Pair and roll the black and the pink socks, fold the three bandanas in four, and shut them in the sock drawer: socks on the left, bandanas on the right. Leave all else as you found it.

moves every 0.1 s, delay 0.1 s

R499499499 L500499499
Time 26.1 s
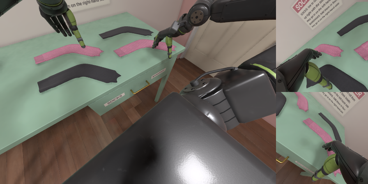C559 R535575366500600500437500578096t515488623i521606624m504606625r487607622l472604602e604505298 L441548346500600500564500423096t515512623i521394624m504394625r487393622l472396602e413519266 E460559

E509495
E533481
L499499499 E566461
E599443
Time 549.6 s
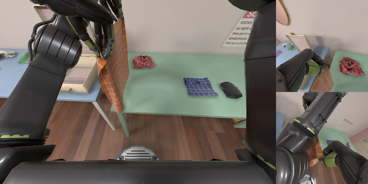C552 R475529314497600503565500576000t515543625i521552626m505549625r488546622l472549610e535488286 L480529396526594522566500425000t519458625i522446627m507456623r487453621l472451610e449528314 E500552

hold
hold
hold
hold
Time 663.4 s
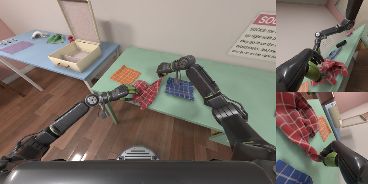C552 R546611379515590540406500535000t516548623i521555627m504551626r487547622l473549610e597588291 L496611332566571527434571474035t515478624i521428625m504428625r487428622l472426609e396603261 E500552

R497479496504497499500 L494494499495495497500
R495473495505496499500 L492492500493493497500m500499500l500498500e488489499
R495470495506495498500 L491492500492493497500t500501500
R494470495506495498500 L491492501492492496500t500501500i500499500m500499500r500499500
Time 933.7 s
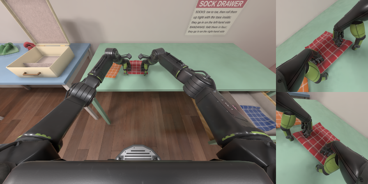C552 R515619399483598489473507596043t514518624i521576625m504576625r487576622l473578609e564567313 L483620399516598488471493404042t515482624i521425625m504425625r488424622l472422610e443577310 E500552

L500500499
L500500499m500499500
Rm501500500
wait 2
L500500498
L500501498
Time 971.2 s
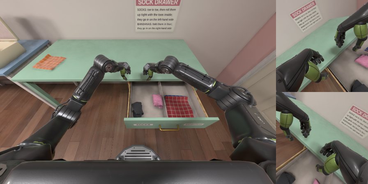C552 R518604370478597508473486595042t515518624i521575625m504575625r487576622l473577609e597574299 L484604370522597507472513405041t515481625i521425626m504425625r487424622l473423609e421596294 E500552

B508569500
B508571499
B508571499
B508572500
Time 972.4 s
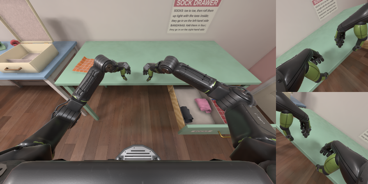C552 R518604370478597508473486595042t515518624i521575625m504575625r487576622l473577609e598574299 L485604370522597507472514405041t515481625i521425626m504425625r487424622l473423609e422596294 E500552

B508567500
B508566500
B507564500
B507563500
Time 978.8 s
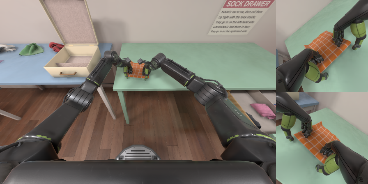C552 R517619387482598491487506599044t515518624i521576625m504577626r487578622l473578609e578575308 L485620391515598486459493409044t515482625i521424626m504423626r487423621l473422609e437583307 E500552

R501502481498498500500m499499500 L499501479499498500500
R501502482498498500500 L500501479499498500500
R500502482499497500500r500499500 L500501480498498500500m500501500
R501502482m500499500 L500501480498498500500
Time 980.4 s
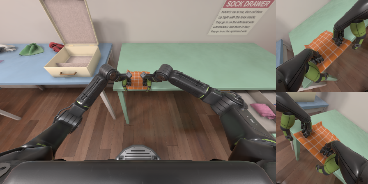C552 R517619358484598489474507596043t515518624i521576625m504576625r487576622l473578609e595580298 L485620358516598488471493405043t515482625i521424626m504424625r487423621l473422609e422601290 E500552

R500501491m499500500r500501500 L500500491
Rr501500500
hold
Rm500501500
Lm500500499
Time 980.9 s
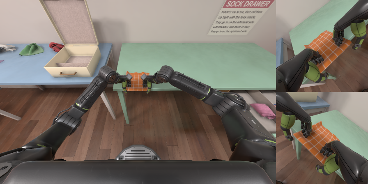C552 R517619356484598488473507596044t515518624i521576625m504576625r488576621l473578609e596580297 L485620355516598487472492404043t515482625i521424626m504424625r487423621l473422609e421602288 E500552

R500500498500500501500t500499500i500501500m500502501r500501501l499501500 L500500498501500500500t500501500i500499500m500499500l500499500
R501500497502500501500 L500499498503500499500
R501500496506500502500t500497500i500503500m500504501r500504501l500503500 L500498497506500498500t500503500i500497500m501496500r500497500l500497500
R501499495509500503500m500504500r500504500l500503500 L499496496510500497500m501496500
R501499494511500504500t500497500i500503500m500506500r500506500l500503500 L499496496512500496500t500504500i500497500m500496500r500497500l500497500
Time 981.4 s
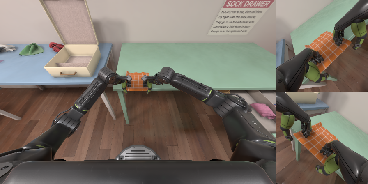C552 R518619355482598493472502596046t515517624i521577625m504577626r488578622l472580609e598581295 L485620355518598492472497404045t515483625i521423626m504423625r487422621l472420609e420603286 E500552

R501499495513501504500m500502500r500503499 L499497496513500497500
R500500496513501503500t500498500r500500499l500501500 L500499497513499497500l500498500
R500501498513501503500 L500501498513499497500l500499500
R500502499513501503500r500499500 L500502499513499497500
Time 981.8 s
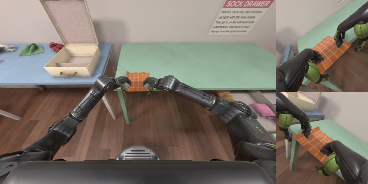C552 R518619354478597511473483595052t515514624i521580625m504582626r488582621l472582609e602586289 L485619354522597511473517405052t514487625i521420626m504419625r487420621l472417609e416608278 E500552

R500502499513501503500 L499503499513499498500
R500502498513501503500l500501500 L500503498513499498500i500499500r500499500
R500502498513501502500 L500502498513499497500
R499503499513501502500 L500503498513499497500
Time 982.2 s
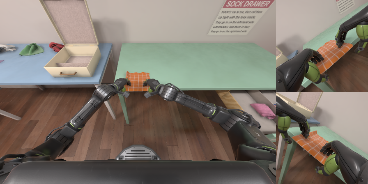C552 R518620355474592530476464590053t515513624i521580625m504581626r488581621l472583609e604592282 L485621355526592530475536410052t515487625i521420626m504419625r487419621l472417609e414612269 E500552

R499503499513501503500e499514485 L500503499513499498500
R499504499513502503500m500499499l500499500 L501503500513499498500i500501500
R499505500513502502500 L501504500513498498500
R498505501513502502500t500501500i500499500m500499500r500499500 L501505500513498498500t501497499r500501500l500501500
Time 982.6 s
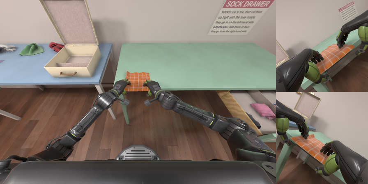C552 R518621355472585545478448583053t515513624i521580625m504581626r488581621l472584609e604598276 L485621356528585545478552417053t515487625i521419626m504419625r487419621l472417609e415616260 E500552

R499504501513502502500 L501505501513498498500t501492499i500503500m500502500
R499504500513502502500t501503500i499498500l500499500 L502505501513498498500t500498500i500502500m500501500l500501500
R499504501513503502500t500501500i500499500m500499500r500499500 L501505501513498498500t500502500i500501500m500501500
R498503501511502501500t500503500i500498500r500497500l500497500 L501503501511498499500t500499500i500501500r500503500l500503500
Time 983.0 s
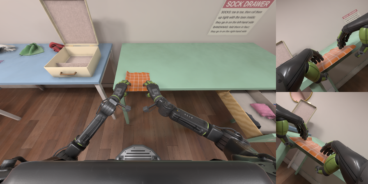C552 R517624357471572563483431570051t515514624i521579625m504580626r488580621l473583609e599607267 L486624357529572563482569430046t515482624i521422626m504420625r487419621l472418609e423622250 E500552

R499501502507501500500t501512498i500494499m500496499l500497500 L501501501507499499500t500493499i500504499m500502500
R500498503504500501500t500505500i500495500m500495500r500495500l500495500 L501499502504500499500t500496500i500505500m500505500r500505500l500505500
R499496503503500501500m500495500r500496500l500496500 L500497503503500499500r500504500l500504500
R500496502t500501501i500497500m500495500r500495500l500495500 L500496503t500498500i500504500m500504500r500505500l500505500
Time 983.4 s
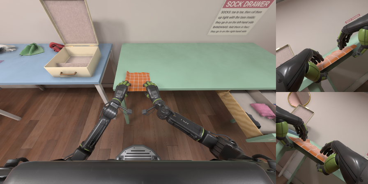C552 R516624358471563572485423562038t515522623i521574625m504577625r488577621l473579609e595612262 L486624358530563572485577439040t515479624i521425625m504422625r487423621l472421609e430624245 E500552

R500496501501500500500t500499500i499500500m500499500r500496500l500496500e501498502 L500495501501500500500t500497500m500504500r500505500l500504500
R500496499501500500500t500509498i500495499m500498499r500494500l500495500e501498502 L500495499i500505500m500504500r500505500l500505500
R499496498t500503500i500496500m500495500r500496500l500496500e501499501 L500496498t500497500i500504500m500504500r500505500l500504500
R499496498m500495500r500495500l500495500e501499501 L500497498t500497500i500504500m500504500r500505500l500505500
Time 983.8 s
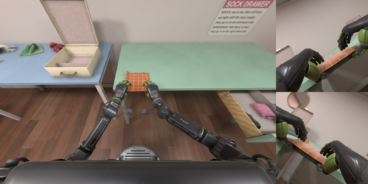C552 R516623359471562573485422560035t515523624i521572625m504573625r488571621l473573609e595612262 L486623359530561573485579440034t515477624i521429625m504428625r487429621l472427609e430624245 E500552

R500496499t500501501i500498501r500496500l500495500e502499501 L500496498t500497500i500505500m500504500r500505500l500504500
R500496498t500503500i500497500m500495500r500495500l500495500 L500496498t500497500m500504500r500505500l500505500
R500496498t500504500i500496500r500495500l500495500 L499496498t500497500i500504500m500504500r500505500l500505500
R500497498t500504500i500495500m500495500r500495500l500495500 L499497498t500491500i500505500m500504500r500505500l500505500
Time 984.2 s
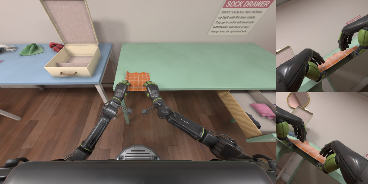C552 R516622358471562573485422561027t515526624i521568625m504568625r488566621l473567609e595611263 L486621358530562573485579440025t515474624i521435625m504433625r487435621l472432609e430624245 E500552

R500498498t500503500i500496500m500495500r500495500l500495500 L500499497t500499500i500505500m500504500r500504500l500505500
R500500497t500504500i500496500m500495500r500495500l500495500 L500500497t500503500i500505500m500504500r500505500l500505500
R500500497t500504500i500495500m500495500r500495500l500495500 Li500505500m500504500r500505500l500505500
R500500498t500504500m500495500l500497500 L499499498i500504500m500504500
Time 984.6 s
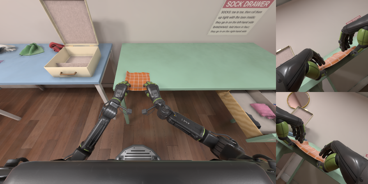C552 R516621357471562573485422560017t515530624i521562625m504561625r488559622l473561609e596611262 L486621358530562573485579440017t515471624i521440625m504437625r487440621l472439609e429624244 E500552

Rt500504500i500495500m500496500 Lm500504500
Rt500504500i500496500 Lm500505500
R500499499t500504500i500495500m500495500r500495500l500495500 Lt500492499i500504499m500501500r500503500l500503500
Rt499504500i500495500m500495500 L500500499t500494500i500505500m500504500r500505500l500505500
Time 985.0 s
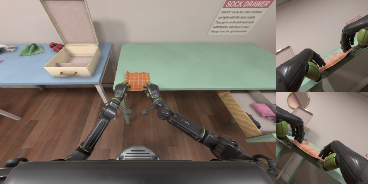C552 R516621357471562573485422560006t516535624i521557625m504556625r488556622l473558609e596612262 L486621357530561573485579440016t515474624i521444625m504442625r487444621l472442609e429624244 E500552

Rt499504500i500494500m500495500r500495500l500495500 Lt500494500m500505500l500506500
Rt500505500i500494499m500494499r500495500l500495500 Lt500496501i500504500r500505500l501506500
Rt500507499i500493498m500493499r500495500l500495500 Lt500495500i500505499m500505500r500505500l501505500
Rt500507498i500495498m500497498 Lt500495500m500505500
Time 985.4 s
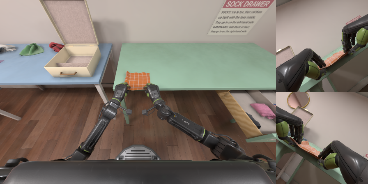C552 R516621357471562573485422560002t515536625i521552626m504553626r488551622l472552609e596612262 L486621357530561573485579440005t515468624i521448626m504447625r487449622l472448609e429624244 E500552

R500500499t502521492i499488495m501493496 Lt500493500m500505500
Rt504533485i498482492m501490494 Lt500494500
R500500499t504538481i497479490m501488494r501494497 Lt501483495i499510496m501505497
Lt503470488i498517493m501509495
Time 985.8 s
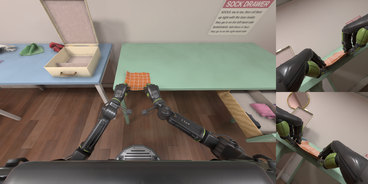C552 R516621357471562573485422560000t515537625i522551626m503552626r487550623l473549609e596612262 L486621357530561573485579440002t515467626i521449626m504450627r487453622l473451609e429624244 E500552

Lt504462481i497522489m501512493
hold
Rt505538481
hold
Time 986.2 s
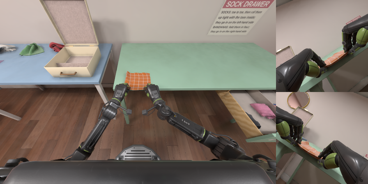C552 R516621357471562573485422560000t515537625i521551626m501551626r487548622l473549609e596612262 L486621357530561573485579440000t516464625i522450626m507450626r487453622l473451609e429624244 E500552

Lt503464482
R500500500
R500496500 L500496500
R500492501499500501500 L500490501499500500500
R500484503497499501500 L500482503498500500500
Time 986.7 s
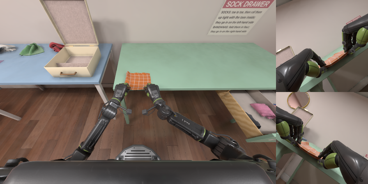C552 R516620357471562573485422560000t515537625i521551626m501550626r487547621l473549609e596611262 L486620357530562573485578440000t517464625i522450626m508450626r487453622l473451609e429624244 E500552

R500477505496499500500 L500476504497501500500
R500475505495499499500 L499475504495501500500
R500474504494498499500 L499474504493501501500e478486530
R500473504493498499500 L500473503493502501500
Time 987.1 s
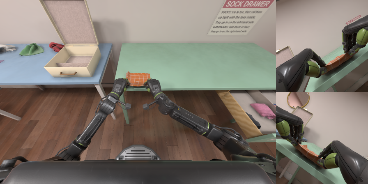C552 R516611359470567568484426565000t515537625i521551626m501550626r488545621l473548609e599606268 L486611359530566569484574435000t517464625i522450626m508450627r487453622l473451609e424622252 E500552

R500474504493498499500 L500473503493502501500
R500474503493499499500e508476524 L500474503492502501500
R500473503492499499500 L499474503492502501500
R500473502492498499500 L499474502493501501500
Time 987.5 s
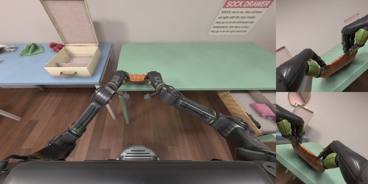C552 R516600360469574560482434573000t515537625i521551626m501550626r488545621l473548609e603597278 L486600360531574560481566428000t517464625i522450626m508450627r487453622l473451609e417615265 E500552

R500474502493498499500 L500473501493501501500
R501474501494498499500i497478490 L500473500493502501500
R501473500494499499500 L500473500494502501500
R500473499494499499500 L500473499494501500500
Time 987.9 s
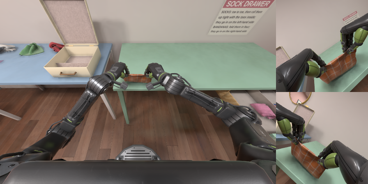C552 R517590361469580551479442579000t516537625i522551626m501550626r488544620l473548609e605587286 L486589361531580551478558421000t517464625i522450626m508450627r487453622l473451609e415608277 E500552

R500474498494498499500t504539481 L499473498494501500500
R500474497493498499500m504488495 L499474497494501501500
R500475495493499499500e501477512 L500474495494501501500
R500477490495499500500m502487494 L500477490494501500500
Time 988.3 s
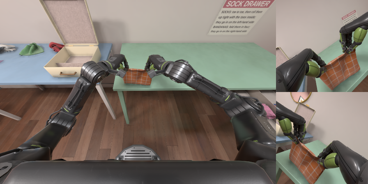C552 R517579360469585542477450584000t516537626i522550626m506552627r488544620l473548609e605578292 L486579360531585543477550417000t517464625i522450626m508450627r487453622l473451609e416601287 E500552

R501481485496499500500 L500481484495501500500
R501485480496499500500 L499485480496501500500
R500488477497500500500 L499488478497501500500
R500492476497500499500 L499492476
